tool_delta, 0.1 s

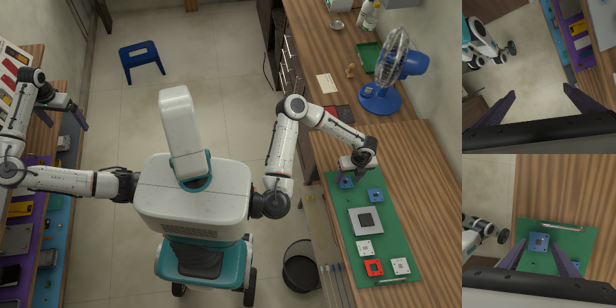R 437 1275 615, 0 100 0, 99 0 10, 68. L -636 1041 739, 0 100 0, -99 0 14, 128. Base. Camera 2139, -2 86 50, 100 3 0

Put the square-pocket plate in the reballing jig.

R504498513500500499500 B500500500
